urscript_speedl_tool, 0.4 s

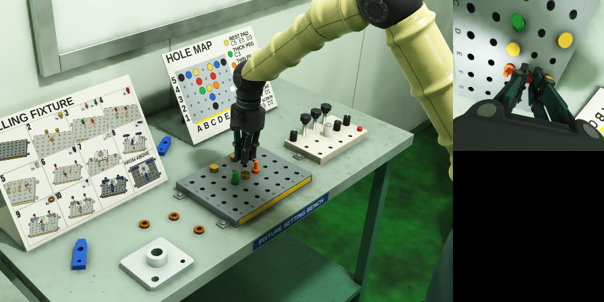R 77 849 1359, 0 100 0, -71 0 70, 12. Camera 913, 2 53 85, 100 -3 0

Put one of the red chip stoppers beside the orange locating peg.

speedl(in_tool([-0.002, 0.001, 0.016, 0.00, 0.00, 0.00]), a=5)
rq_move(255)
